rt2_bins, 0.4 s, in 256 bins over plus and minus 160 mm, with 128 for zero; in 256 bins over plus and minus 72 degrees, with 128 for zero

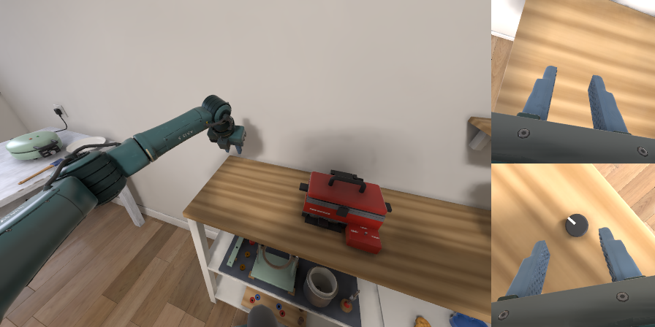R 346 -673 75, -32 -29 -90, -69 72 1, 54. L 684 92 176, 49 -12 -87, -21 -98 2, 36. Base. Head 4 36. Camera 117 6 523, 81 6 -58, 7 -100 0

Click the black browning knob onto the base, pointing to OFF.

0 125 121 119 127 129 125 129 128 128 128 128 128 128 172 128 128 128 128 128
